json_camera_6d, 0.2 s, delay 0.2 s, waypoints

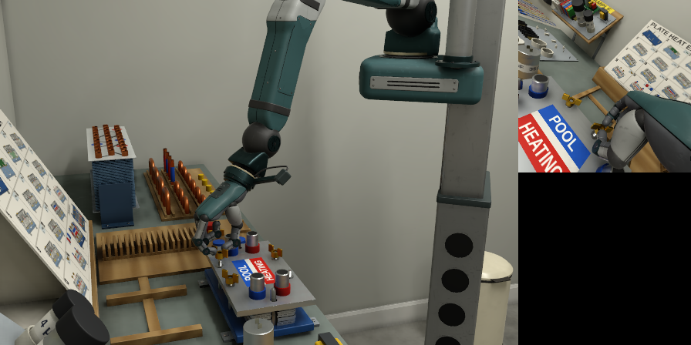R -77 155 1066, 3 99 13, -85 10 -52, 4, tips 18 33 107, 18 59 109, 7 45 62. Base. Camera 526, 0 -96 -28
{"arm": {"position": [-0.077, 0.155, 1.066], "rotation": [0.527, 0.093, -0.845, -0.849, 0.098, -0.519], "gripper": 0.004, "thumb": [0.018, 0.033, 0.107], "index": [0.018, 0.059, 0.109], "middle": [0.007, 0.045, 0.062]}, "base": [0.000, 0.000, 0.000]}

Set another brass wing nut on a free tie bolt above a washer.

{"arm": {"position": [-0.077, 0.160, 1.068], "rotation": [0.527, 0.094, -0.845, -0.849, 0.098, -0.519], "gripper": 0.000, "thumb": [0.018, 0.039, 0.104], "index": [0.019, 0.053, 0.106], "middle": [0.007, 0.045, 0.062]}, "base": [0.000, 0.000, -0.001]}
